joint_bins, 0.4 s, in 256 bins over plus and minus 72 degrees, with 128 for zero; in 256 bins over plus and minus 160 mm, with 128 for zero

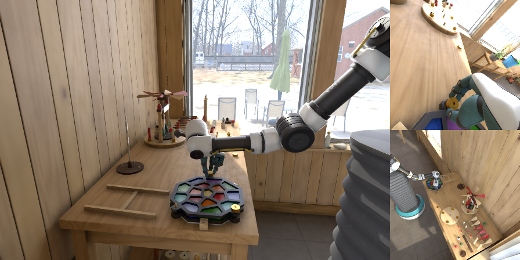R joints 27 19 57 -14 -106 122, 400 -494 50, 0 0 -100, -71 -70 0, 20, tips 15 29 124, 24 64 125, 5 64 125, -10 43 56, -22 42 51. Torso joints 461. Base. Camera 578 369 489, -13 -95 -29, -99 14 0

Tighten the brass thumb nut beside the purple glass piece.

114 129 148 123 139 101 89 127 119 129 129 137 129 128 137 129 128 127 131 128 127 129 128 128 128 128
